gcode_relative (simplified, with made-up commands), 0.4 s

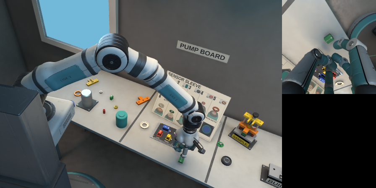R 193 -608 847, -1 0 -100, 26 96 0, 11, tips 0 13 120, 27 -9 147, 8 12 143, -8 10 142, -27 -9 146. Base. Camera -483 -491 1754, 74 11 -67, 21 -98 6

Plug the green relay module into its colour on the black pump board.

G91 G1 X0.0 Y0.0 Z0.0 A0.0 B0.0 C0.0 S15.5
M100 (thumb) 0.0 -11.2 9.7
M100 (middle) 4.6 5.2 2.2
M100 (ring) -3.1 5.1 1.7
